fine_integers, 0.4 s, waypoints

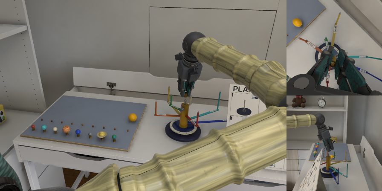R 767 -488 204, 34 8 -94, 34 -94 4, 14. Camera -195 -419 669, 88 10 -46, 11 -99 0
76724,-48780,20439,-30284,-5410,-5484,1398

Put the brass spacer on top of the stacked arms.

76572,-48947,18771,-30517,-5536,-5626,0
